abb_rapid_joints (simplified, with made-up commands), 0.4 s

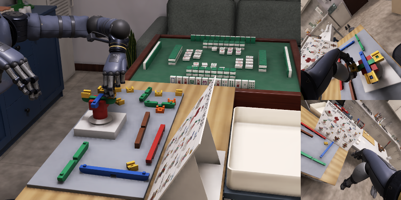R joints 92 77 -51 123 87 -98 43, 424 -334 329, 0 0 -100, 100 0 0, 96, tips 15 -12 123, 21 106 124, 4 106 125, -13 107 122, -28 104 102. L joints 80 42 -72 99 103 -67 -29, 511 80 159, -1 -4 -100, -13 99 -3, 26, tips 16 -24 125, 24 -64 126, 6 -65 125, -10 -43 56, -22 -42 51. Torso joints 610. Camera 1033 -1199 743, -26 87 -41, 96 28 -2
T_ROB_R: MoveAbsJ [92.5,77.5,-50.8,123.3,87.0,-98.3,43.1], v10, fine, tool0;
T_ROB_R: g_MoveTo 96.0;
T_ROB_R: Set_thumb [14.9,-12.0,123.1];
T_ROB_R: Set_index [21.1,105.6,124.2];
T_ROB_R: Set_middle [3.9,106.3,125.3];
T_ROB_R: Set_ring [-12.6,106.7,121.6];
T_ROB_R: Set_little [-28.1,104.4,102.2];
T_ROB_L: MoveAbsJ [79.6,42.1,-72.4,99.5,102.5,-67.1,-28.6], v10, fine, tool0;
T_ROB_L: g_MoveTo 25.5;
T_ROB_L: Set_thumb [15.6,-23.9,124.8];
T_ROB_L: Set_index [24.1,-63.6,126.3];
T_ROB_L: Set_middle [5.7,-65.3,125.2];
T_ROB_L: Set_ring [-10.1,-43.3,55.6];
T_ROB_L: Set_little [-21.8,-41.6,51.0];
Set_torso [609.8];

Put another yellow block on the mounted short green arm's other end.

T_ROB_L: MoveAbsJ [80.2,42.7,-73.8,100.1,102.7,-65.9,-28.1], v20, fine, tool0;
T_ROB_L: g_MoveTo 10.5;
T_ROB_L: Set_thumb [17.5,-38.1,121.7];
T_ROB_L: Set_index [22.7,-55.0,124.0];
T_ROB_L: Set_middle [6.0,-60.2,123.2];
T_ROB_L: Set_ring [-10.2,-43.6,55.4];
T_ROB_L: Set_little [-21.4,-41.5,51.0];
